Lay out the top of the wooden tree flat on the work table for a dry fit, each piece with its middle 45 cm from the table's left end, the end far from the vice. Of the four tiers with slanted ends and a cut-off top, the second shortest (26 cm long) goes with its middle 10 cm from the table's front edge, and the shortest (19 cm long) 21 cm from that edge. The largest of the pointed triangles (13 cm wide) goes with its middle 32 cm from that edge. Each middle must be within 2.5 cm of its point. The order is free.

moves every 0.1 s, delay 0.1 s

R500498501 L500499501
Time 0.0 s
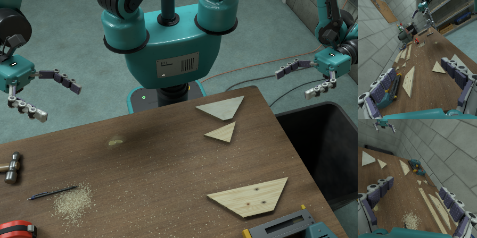C555 R436629350586531460471466411116e433550439 L578647380412523458467534588116e581564453

R500501501 L500501501
R500508501e499510498 L500508501e501510499
R500518501e499519498 L500517501e501519499
R500525501e499526498 L500525501e501527498
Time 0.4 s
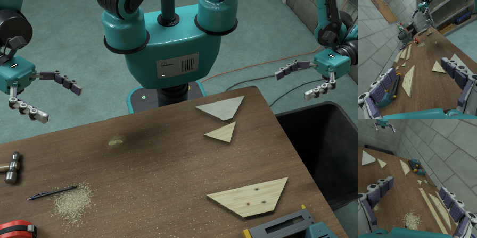C555 R436632350586531460471466411116e432552439 L578651381412523458467534588116e581567453

R500526501e499527498 L500526501e501528498
R500523501e500526500 L500523501e500526499
R500515501e502520501 L500515501e498520501
hold
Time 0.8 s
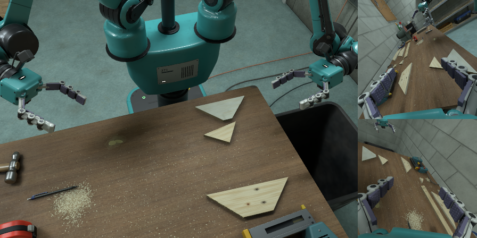C555 R436641350586531460471466411116e432562439 L579660380412523458467534588116e581576453

hold
hold
hold
hold
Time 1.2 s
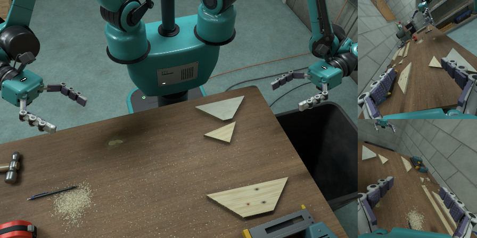C555 R436641350586531460471466411116e433562439 L579660380412523458467534588116e581577453

hold
L489505499503499498494
L478511496506498495486
L468515494510496491500
R499499501 L465516493513495489482
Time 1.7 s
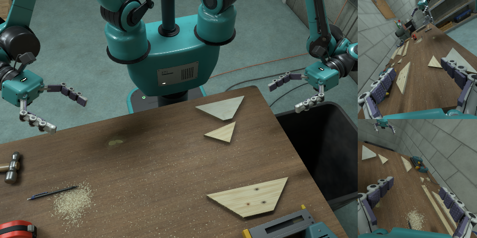C555 R436641350586531460471466411116e433562439 L574663379414528458467531589102e577575453

L465516494515494488500
L467516494516494487490
L469515495516494487500
L470515495515495487493
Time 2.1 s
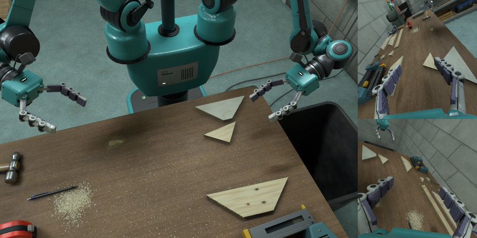C555 R436641350586531460471466411116e433562439 L561669377422548459464519591082e566568456

L470516495515495487500
L470517495515494487500
L470521495515494488500
L471525495513495489500
